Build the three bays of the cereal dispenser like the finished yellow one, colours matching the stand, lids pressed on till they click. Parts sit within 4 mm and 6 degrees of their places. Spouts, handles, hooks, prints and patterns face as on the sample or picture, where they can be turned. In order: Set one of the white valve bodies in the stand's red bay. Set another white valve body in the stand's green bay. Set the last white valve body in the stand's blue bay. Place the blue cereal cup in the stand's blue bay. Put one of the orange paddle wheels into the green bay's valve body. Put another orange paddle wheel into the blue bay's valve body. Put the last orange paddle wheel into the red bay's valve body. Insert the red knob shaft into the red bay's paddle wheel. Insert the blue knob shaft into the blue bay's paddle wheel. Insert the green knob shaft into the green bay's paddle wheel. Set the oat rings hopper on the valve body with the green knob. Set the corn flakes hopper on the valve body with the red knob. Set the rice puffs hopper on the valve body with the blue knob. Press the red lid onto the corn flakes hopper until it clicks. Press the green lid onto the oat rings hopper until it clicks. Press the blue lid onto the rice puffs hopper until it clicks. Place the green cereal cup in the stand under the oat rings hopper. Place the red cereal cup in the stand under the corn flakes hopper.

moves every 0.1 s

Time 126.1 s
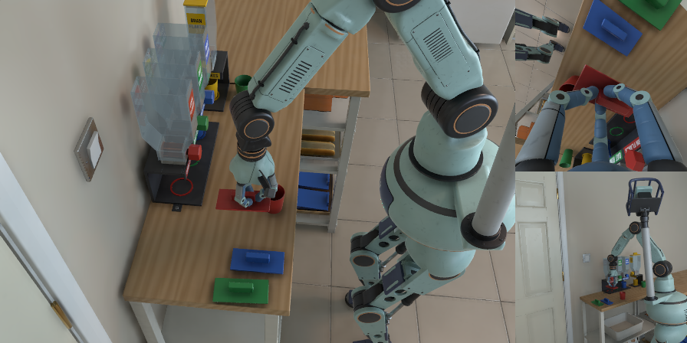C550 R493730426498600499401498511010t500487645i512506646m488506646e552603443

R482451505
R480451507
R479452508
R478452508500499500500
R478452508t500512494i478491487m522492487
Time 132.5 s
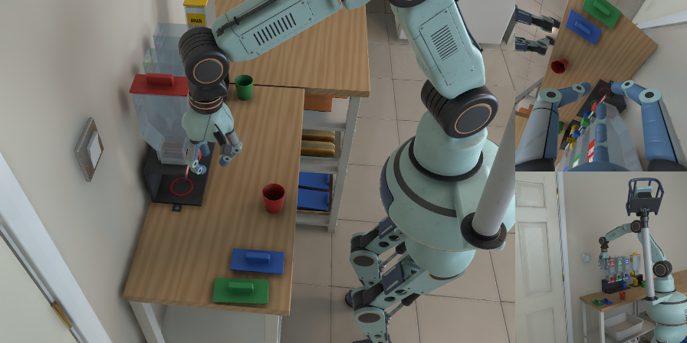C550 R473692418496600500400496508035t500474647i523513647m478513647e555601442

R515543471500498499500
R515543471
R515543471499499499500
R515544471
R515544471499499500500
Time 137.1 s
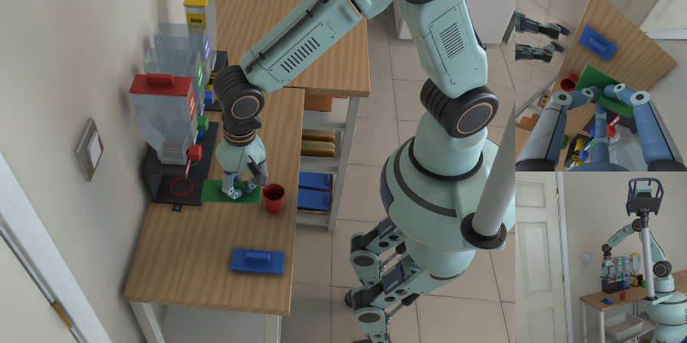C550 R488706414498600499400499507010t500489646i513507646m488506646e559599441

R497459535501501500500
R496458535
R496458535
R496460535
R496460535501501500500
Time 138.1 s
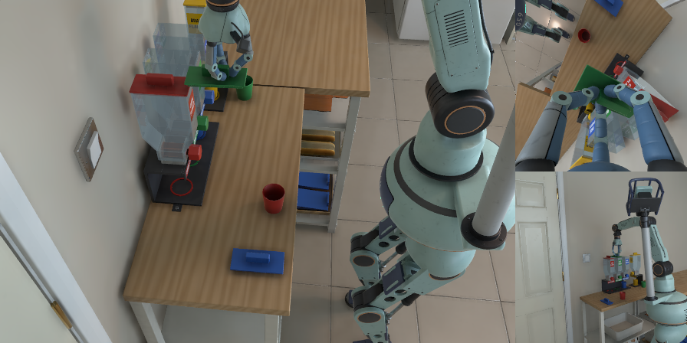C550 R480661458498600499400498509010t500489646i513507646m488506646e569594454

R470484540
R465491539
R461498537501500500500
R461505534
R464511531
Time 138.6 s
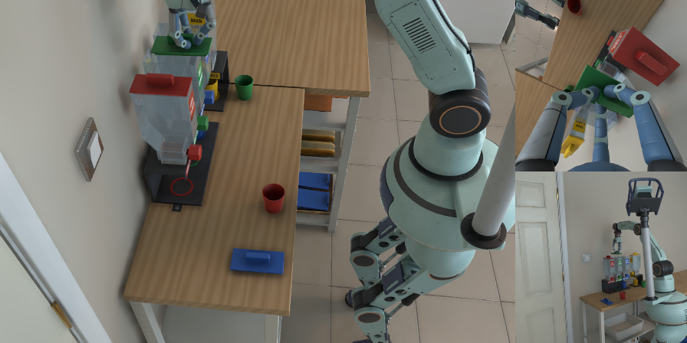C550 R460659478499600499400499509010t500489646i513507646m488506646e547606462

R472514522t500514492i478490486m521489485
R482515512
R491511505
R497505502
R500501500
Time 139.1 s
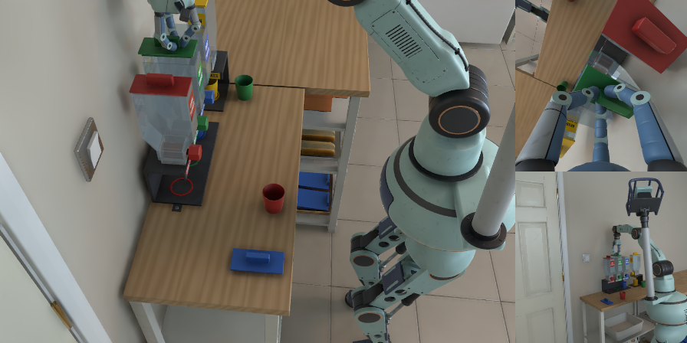C550 R453664483498600499400498509010t500489646i512507646m488506646e538615466

hold
hold
R502505499501500501500
R504510499501500502500
R504511499
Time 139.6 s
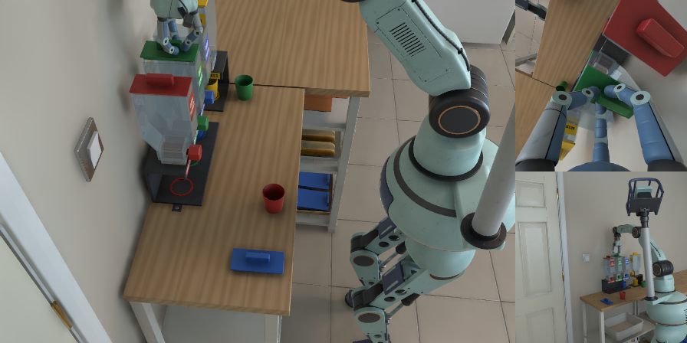C550 R454667483497600500400497509010t500489646i512507646m488506646e540612465

R502511500
R500511500499500499500
R499510500499500498500
R500512500500500497500
R499517500500500496500
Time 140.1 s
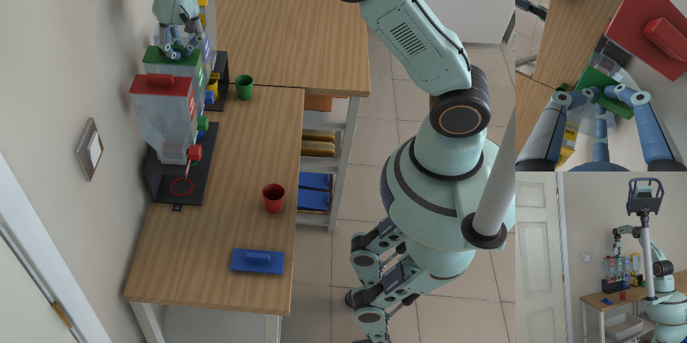C550 R454670483498600500400498509010t500489645i512507645m488507645e540612465

R499521500t500515492i480488487m521489487
R498524500
R498524500
hold
R497518500
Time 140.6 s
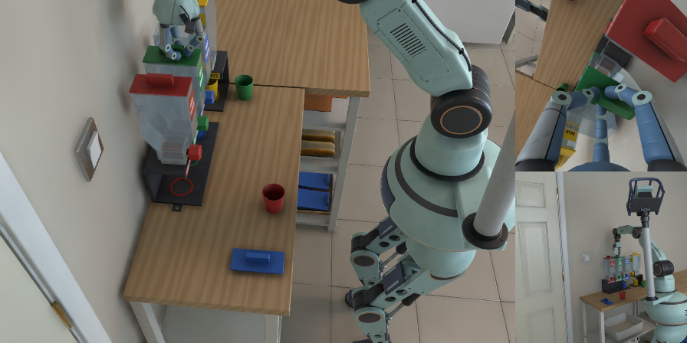C550 R455671483499600500400499509010t500490645i512508645m488507645e539613465

R498511500500500499500
R498506500500500500500
R499502500500500501500
R499501500
R500501500
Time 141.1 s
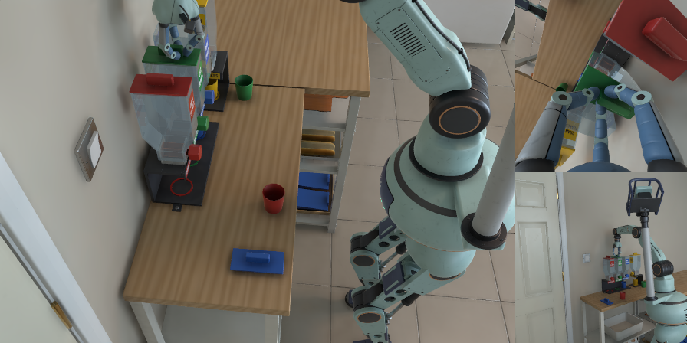C550 R454670483498600500400498509010t500489645i512507645m488507645e540612465

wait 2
Rt500508496i489494494m511494494
Rt500500499i499500500m501500500
Rt500498500i502501500m498501500
Rt500496500i503502500m497502500
Rt500488500i509505500m491505500
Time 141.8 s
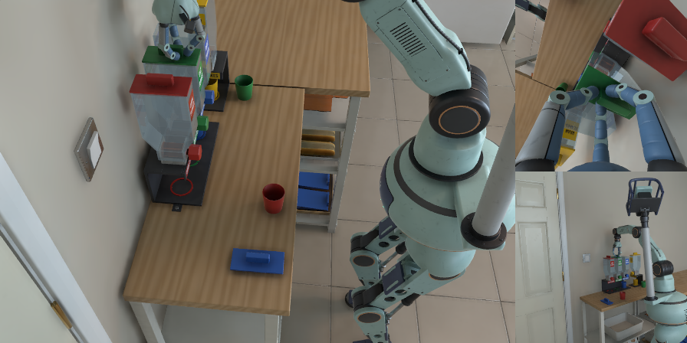C550 R454670483498600500400498509015t500486645i515509645m486508645e540612465

Rt500485501i511506501m489507501
Rt500485501i512507501m489507501
Rt500488501i510506501m491506501
R500496500t500492502m493504501
R500485500t500500501i498499500m502499500
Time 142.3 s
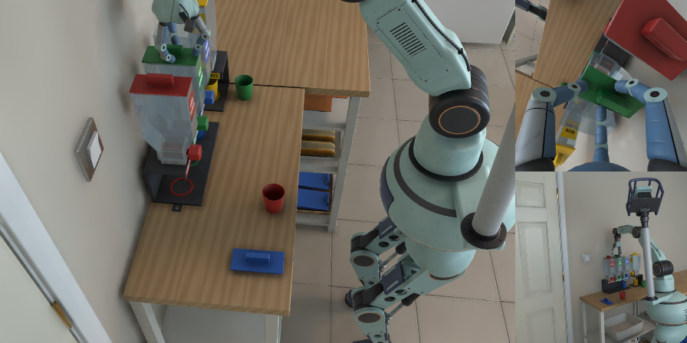C550 R454669483498600500400498509048t500468647i528516646m473516646e540612465

R502476496t500511498i486492496m513492496
R505474490t500518494i478487492m522487491
R511482479t500501500i501500500m500500501
R519494466t500495502i507504503
R523505458i510506505
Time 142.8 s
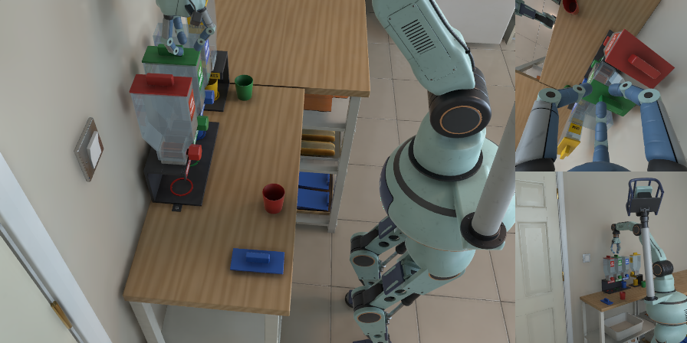C550 R460660471498600501400498509031t500475646i520512645m480512646e546607460

R524516458
R523525460499500500500
R522530462
R521532465
R520534468
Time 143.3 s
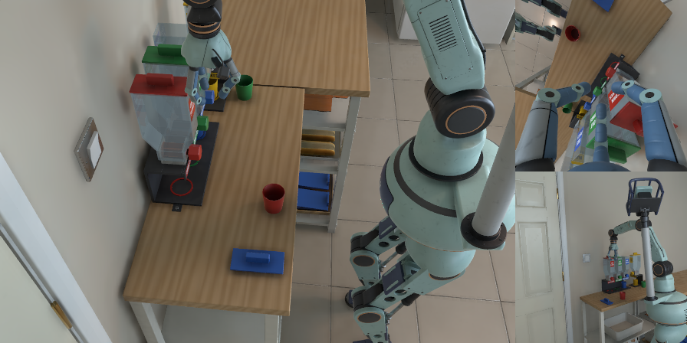C550 R473675450497600500400497509036t500474646i523513647m478513647e559598453

R519537469
R518538470
R518538471
R518539471
R518540470
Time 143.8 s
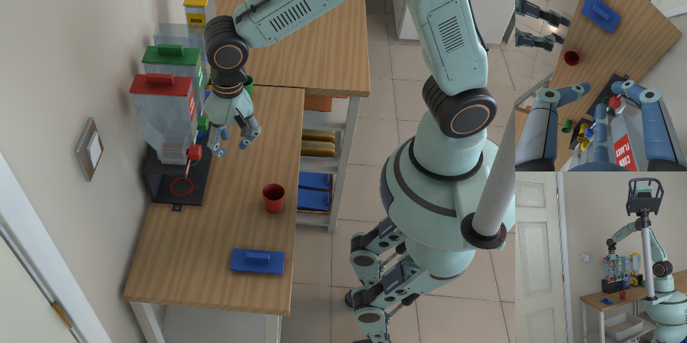C550 R483697433498600500400498509036t500474646i523513647m478513647e562597448

R517540470
R517540471
R517540472
R517541472
R516542471499500499500
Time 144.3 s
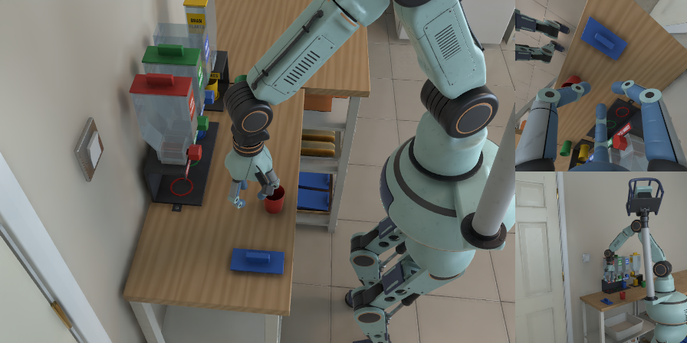C550 R492720417498600500400498509036t500474646i523513647m478513647e556600441

R515541472
R515541473
R514541475
R511539479
R508532484
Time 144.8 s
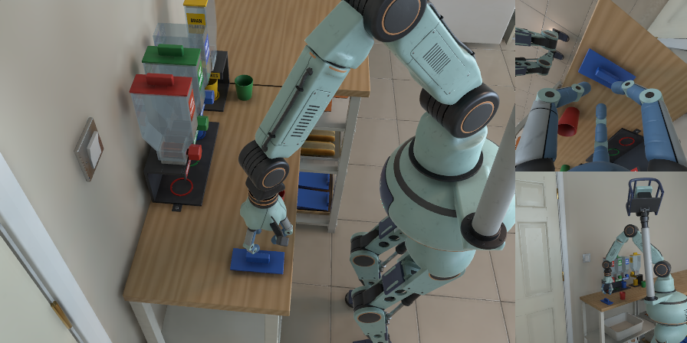C550 R499742404499600500400499509036t500474646i523513647m478513647e546609431

R505524490
R503514496
R502506499
hold
hold
hold
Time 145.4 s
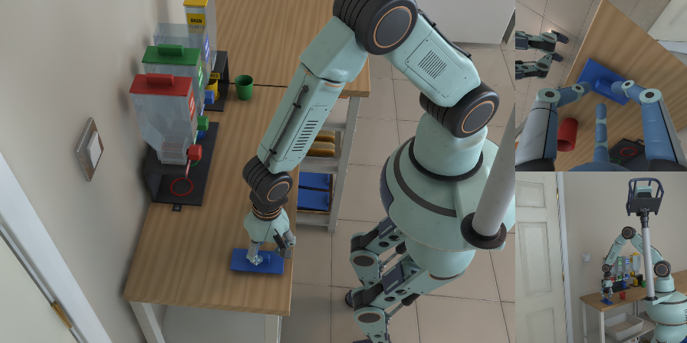C550 R500747402499600499400499509036t500474646i523513647m478513647e543613427

R500510500
R500520500
R500522500
R500517500
R500509501
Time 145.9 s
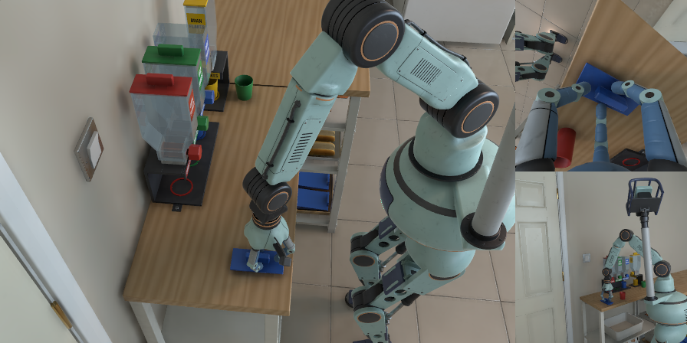C550 R500755402499600499400499509036t500474646i523513647m478513647e539618425

hold
R500500500
hold
Rt500504500i496497500m504497500
hold
Rt500504500i496497500m504497500
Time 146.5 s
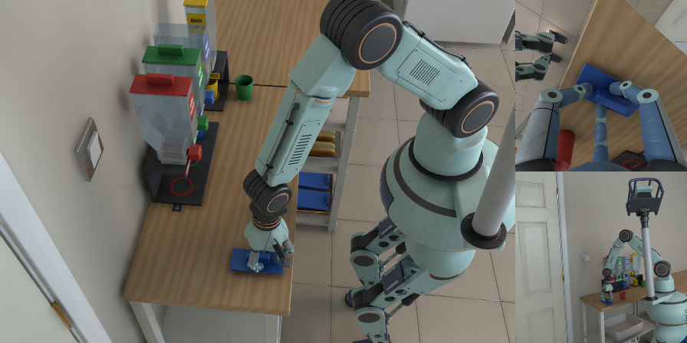C550 R500756402499600499400499509029t500477646i520511647m481511647e538618425

Rt500504500i495497500m505497500
Rt500504500i495498500m505498500
Rt500504501i495498500m505498500
Rt500504501i495497500m505497500
Rt500505500i495497500m505497500
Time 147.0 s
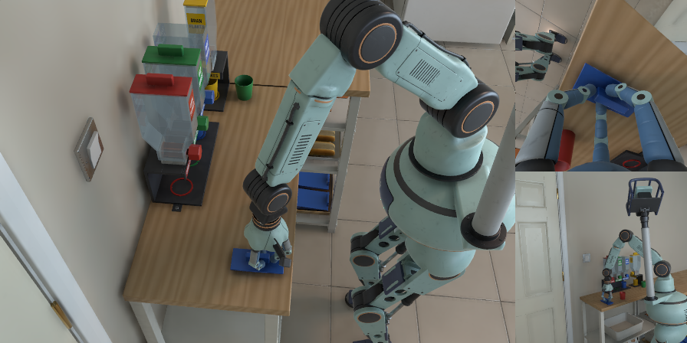C550 R500756402499600499400499509016t500483647i514508647m486508647e538618425

Rt500506500i499500500m501500500
Rt500504498i495497497m505497497
Rt500510495i486492492m514492492
Rt500514491i478488486m521488486
R500499500t500516491i477488485m523488485
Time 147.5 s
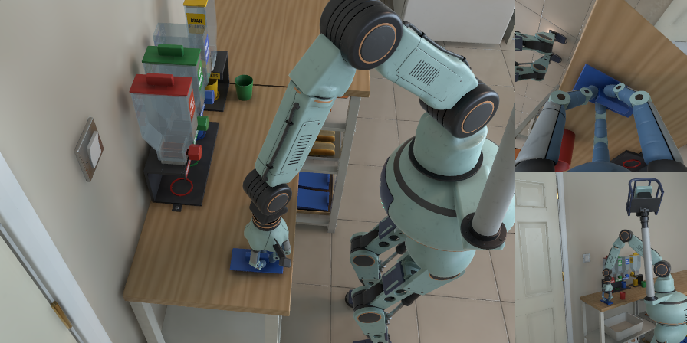C550 R500756402499600499400499509011t500487646i512507647m488506646e538618425

R500490500
R500478502
R499466508
R498459516
R496456524
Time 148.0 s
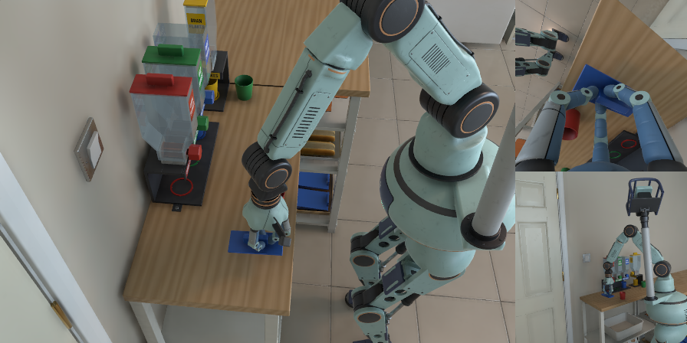C550 R500740407498600499400499509011t500487646i512506646m488506646e546610431

R495458529
R494460533
R493462535500501500500
R493463536
R493463537
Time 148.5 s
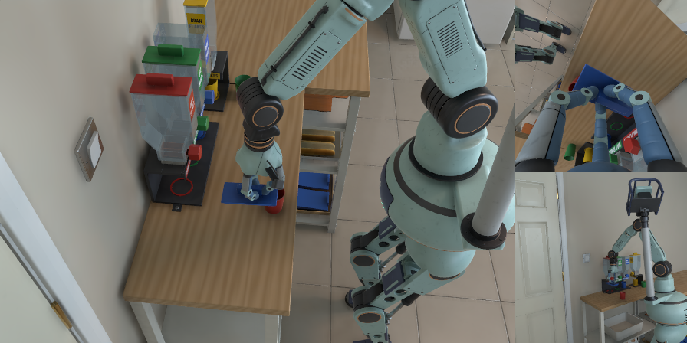C550 R496718426498600498401498510011t500487646i512506646m488506646e559599444

R494464537
R493463536t500514492i477490485m523490485
R493462536
R493462535
R493462534
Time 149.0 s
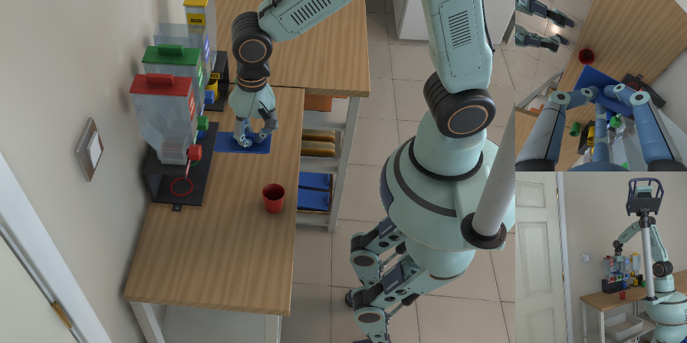C550 R493697446498600498401498510011t500487645i512507646m488507646e569594451

R493461533
R493461533
R493460533
R493460533501500500500
R492461533t500513493
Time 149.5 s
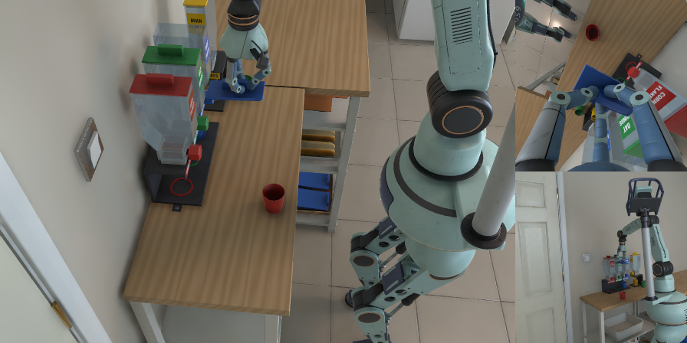C550 R489675464498600499401498510011t500487645i512507646m488507646e574592455

R488463535
R486466535
R481470538
R477475539
R472484540i476490485m524491485
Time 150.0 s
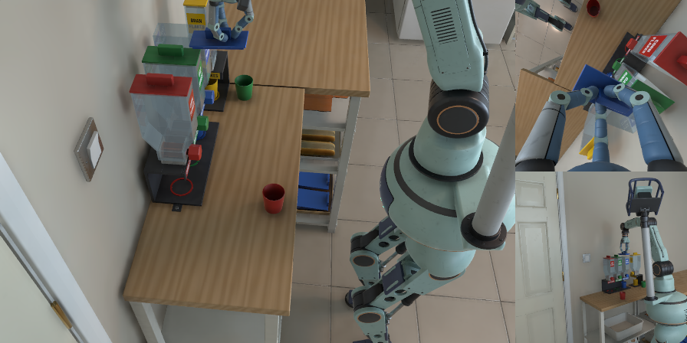C550 R481659483498600499400498510011t500487645i512507646m488507646e565596461

R468492539
R464500537
R463507535
R465512532
R469513527
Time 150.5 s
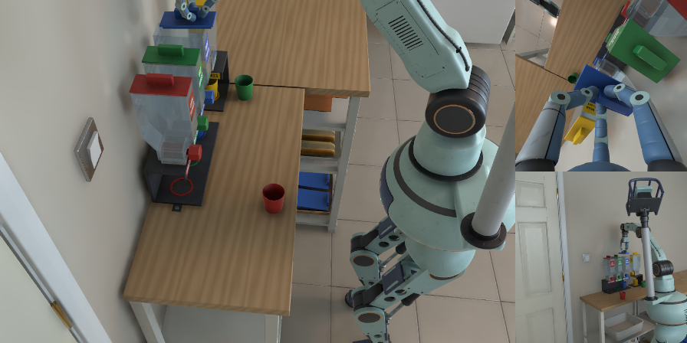C550 R461660504499600499400499510011t500488645i512507646m488507646e543612473

R478513518
R487513509
R495507503
hold
Rt500512494i475491485
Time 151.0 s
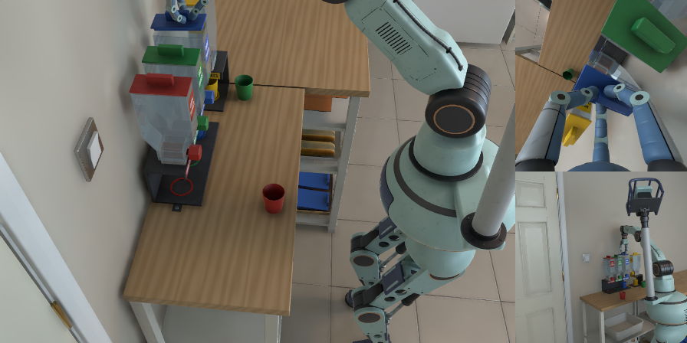C550 R456664508498600499400498510011t500487645i512507646m488507646e535621478

hold
R499501500
R500505499500501502500
R501509498500501504500
R502511498500501504500
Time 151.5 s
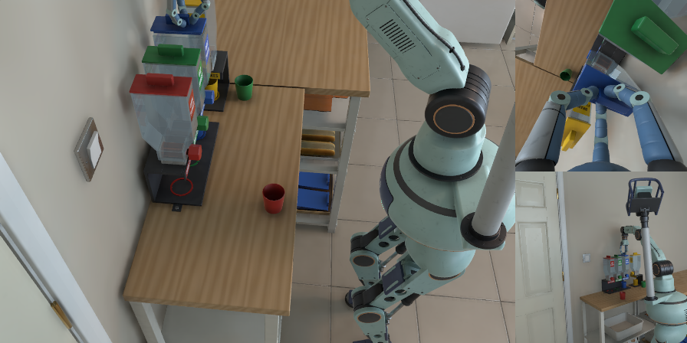C550 R456667508495600499401495511011t500487645i512507646m488507646e538617476

R501511499
R500511500500500499500
R499510501500500498500
R499512500500500497500
R499517500500500497500
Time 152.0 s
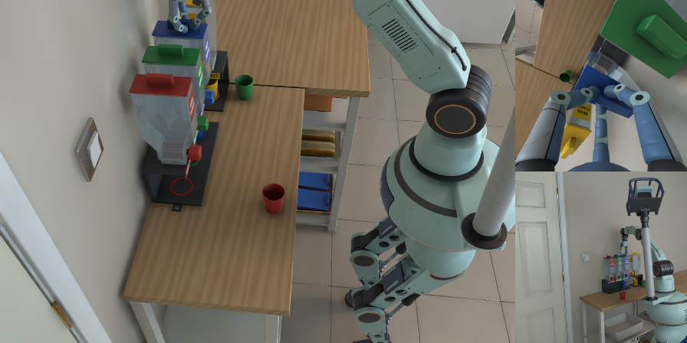C550 R456670508495600500401496511010t500488645i512507646m488507646e539617476

R498520501499500497500t500514492i479488486m521488486
R498523501
R498524501
R498522501
R497516501500500498500
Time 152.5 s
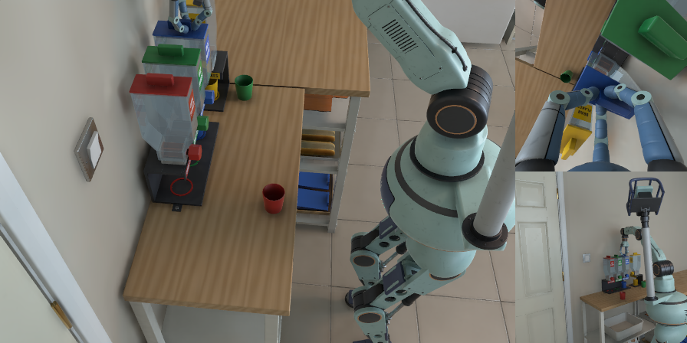C550 R456671508496600500401496511010t500488644i512507645m488507645e538617476

R497510501500500499500
R498504501499500501500
R499500501499500502500
R499500500
hold
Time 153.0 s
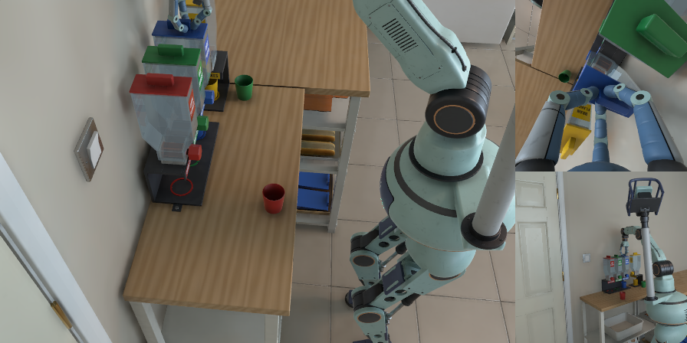C550 R456670508494600499401494511010t500488645i512506645m488506645e539616476

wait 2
Rt500507496i489494494m511494494
Rt500501500i499500500m501500500
Rt500498500i502501500m498501500
Rt500496500i503502500m497502500
Rt500489500i509506500m491506500
Rt500473501i522514500m478514500
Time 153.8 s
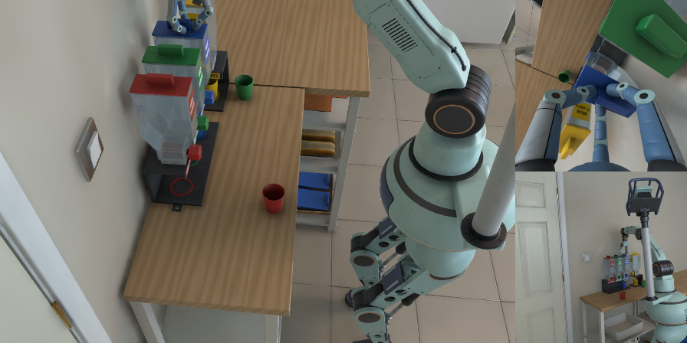C550 R456670508494600499401495511024t500480645i518510646m482509646e539616476

Rt500469500m472517499
Rt500469499i515509500m474516498
Rt500479499m481512498
Rm498502501
Rt500506502m507496502
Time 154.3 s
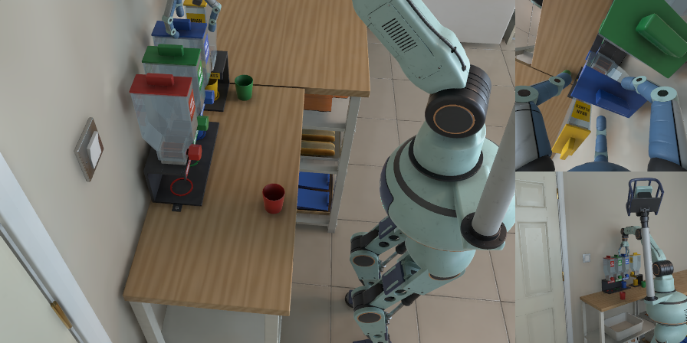C550 R456670508494600499401495511084t500444645i536521646m455526645e539616476

Rt500513502m509494502
Rm507496501
Rt500507500
Rt500504500
hold
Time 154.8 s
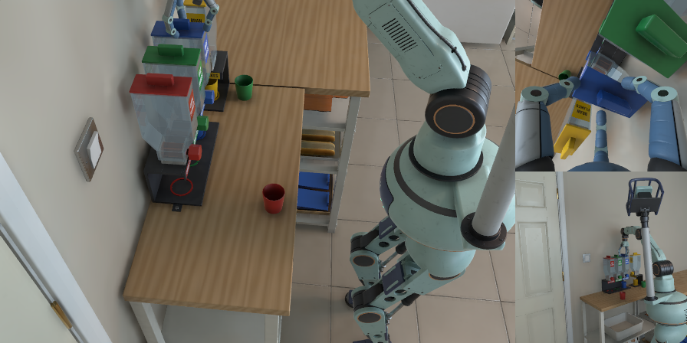C550 R456670508494600499401495511069t500457646i537521646m464521646e539616476

R500494500
R500483500t500502500
R503476502502501503500t500501500
R509476504504503507500t500499500
R521481508506506511500
